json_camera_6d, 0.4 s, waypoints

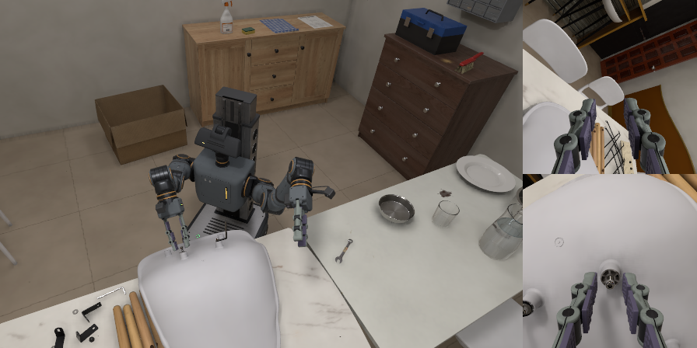R -266 227 1126, 28 96 -2, -96 28 7, 28. L 106 173 938, -8 83 -55, -37 -54 -76, 30. Camera 1091, 6 -74 -67
{"right": {"position": [-0.266, 0.227, 1.126], "rotation": [-0.075, -0.004, -0.997, -0.957, 0.282, 0.071], "gripper": 0.028}, "left": {"position": [0.106, 0.173, 0.938], "rotation": [0.927, -0.143, -0.346, -0.366, -0.542, -0.757], "gripper": 0.030}}

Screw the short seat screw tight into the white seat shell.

{"right": {"position": [-0.265, 0.227, 1.127], "rotation": [-0.740, 0.199, -0.643, -0.612, 0.196, 0.766], "gripper": 0.008}, "left": {"position": [0.106, 0.173, 0.938], "rotation": [0.927, -0.143, -0.346, -0.365, -0.542, -0.757], "gripper": 0.030}}
